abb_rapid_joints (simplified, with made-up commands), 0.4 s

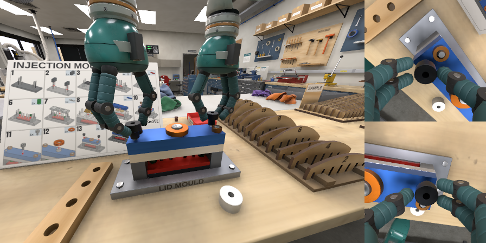R joints 93 35 -68 85 -90 94 -52, 478 -25 993, 1 1 -100, 52 -86 -1, 28, tips 0 -23 145, 12 22 146, -12 22 146. L joints 96 58 -77 115 -82 85 52, 396 128 995, 0 0 -100, 92 -40 0, 29, tips 0 23 145, 12 -22 146, -12 -22 147. Torso joints 485. Base. Head 7 22. Camera 200 11 1079, 92 11 -37, 12 -99 0
T_ROB_R: MoveAbsJ [93.0,34.7,-67.7,85.4,-89.9,93.7,-51.6], v10, fine, tool0;
T_ROB_R: g_MoveTo 27.7;
T_ROB_R: Set_thumb [0.0,-23.0,145.3];
T_ROB_R: Set_index [11.5,21.9,146.4];
T_ROB_R: Set_middle [-11.5,21.7,146.1];
T_ROB_L: MoveAbsJ [96.0,58.5,-77.1,114.7,-81.9,84.9,52.4], v10, fine, tool0;
T_ROB_L: g_MoveTo 28.6;
T_ROB_L: Set_thumb [0.0,23.3,145.2];
T_ROB_L: Set_index [11.5,-22.5,146.2];
T_ROB_L: Set_middle [-11.5,-22.4,146.8];
Set_torso [484.6];
Set_base [0.0,0.0,0.0];
Set_head [7.0,21.5];

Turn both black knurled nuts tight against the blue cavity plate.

T_ROB_R: MoveAbsJ [92.8,34.9,-67.8,85.5,-89.8,93.8,-102.8], v10, fine, tool0;
T_ROB_R: g_MoveTo 27.8;
T_ROB_R: Set_thumb [0.0,-22.8,145.2];
T_ROB_R: Set_index [11.5,21.8,146.3];
T_ROB_R: Set_middle [-11.5,21.4,146.1];
T_ROB_L: MoveAbsJ [97.9,58.8,-79.8,114.6,-81.0,83.3,103.1], v30, fine, tool0;
T_ROB_L: g_MoveTo 28.5;
T_ROB_L: Set_index [11.5,-22.3,147.0];
T_ROB_L: Set_middle [-11.5,-22.2,146.8];
Set_base [0.0,0.1,0.0];
Set_head [7.0,21.6];
